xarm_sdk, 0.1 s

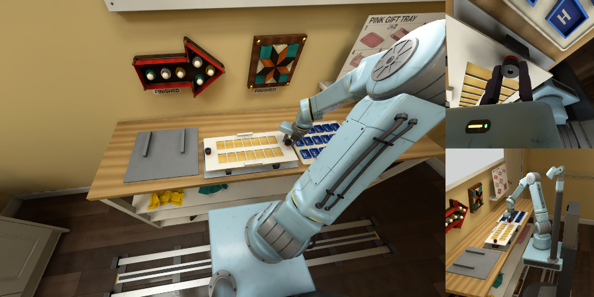R 399 -202 76, 1 -2 -100, -69 -73 1, 28. Base. Camera 13 174 614, 59 -8 -80, -13 -99 0
arm.set_servo_cartesian([399.3, -201.9, 76.1, 179.6, -0.9, -43.4])
arm.set_gripper_position(335)
base.move(0.0, 0.0, 0.0)

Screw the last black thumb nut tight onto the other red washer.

arm.set_servo_cartesian([397.0, -196.5, 76.1, 179.6, -0.9, -66.4])
arm.set_gripper_position(5)
base.move(0.0, -0.2, 0.0)
